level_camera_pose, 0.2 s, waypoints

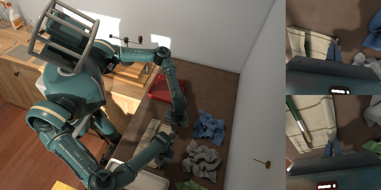R 87 985 440, 0 100 0, 92 0 -40, 8. L 174 985 629, 1 100 1, 91 -1 -41, 2. Base. Camera 1017, 0 75 66, 100 -1 0
R522746360500600500592500460008 L544746407501600501591499459002 B500500500

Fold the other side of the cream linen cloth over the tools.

R520742361500600500592500460008 L542742408501600501591499459003
